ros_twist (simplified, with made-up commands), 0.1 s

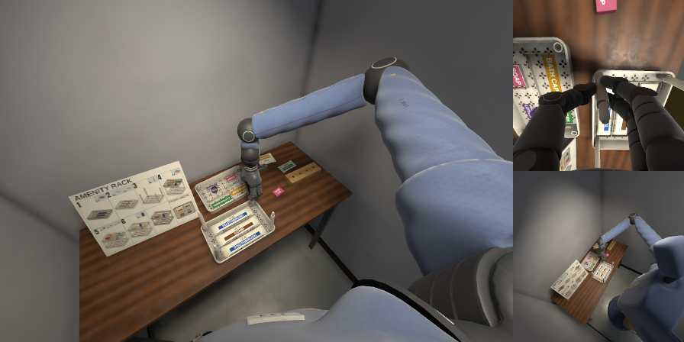R 689 -155 106, -1 0 -100, -97 -25 1, 2, tips 0 -13 176, 15 12 178, -15 12 177. Base. Head -15 47. Camera 135 -27 873, 66 -18 -73, -27 -96 0

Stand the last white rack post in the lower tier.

twist: {linear: {x: 0.000, y: 0.000, z: 0.000}, angular: {x: 0.00, y: 0.00, z: 0.00}}
gripper: {position: 0.001}
thumb: {thumb_x: 0.000, thumb_y: -0.058, thumb_z: 0.008}
index: {index_x: 0.000, index_y: 0.048, index_z: 0.010}
middle: {middle_x: 0.000, middle_y: 0.040, middle_z: 0.010}
cmd_vel: {linear: {x: 0.000, y: 0.000}, angular: {z: 0.00}}
head: {pan: 0.00, tilt: 0.00}
